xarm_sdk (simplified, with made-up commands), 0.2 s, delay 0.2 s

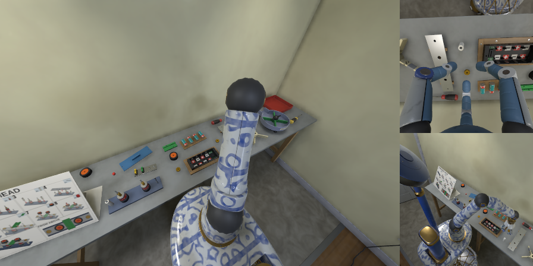R 401 -313 171, 0 0 -100, 53 85 0, 42, tips 0 -29 147, 25 15 146, -25 15 146. Base. Camera 10 113 803, 59 -32 -74, -48 -88 0
arm.set_servo_cartesian([400.9, -313.0, 171.3, 179.8, 0.0, 147.8])
arm.set_gripper_position(254)
arm.move_thumb(0.0, -29.0, 146.8)
arm.move_index(25.5, 14.6, 146.5)
arm.move_middle(-25.2, 14.8, 146.3)
base.move(0.0, 0.0, 0.0)

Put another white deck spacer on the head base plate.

arm.set_servo_cartesian([390.7, -324.0, 152.6, 179.8, -0.1, 148.8])
arm.move_index(25.6, 14.7, 146.4)
arm.move_middle(-25.3, 14.9, 146.2)
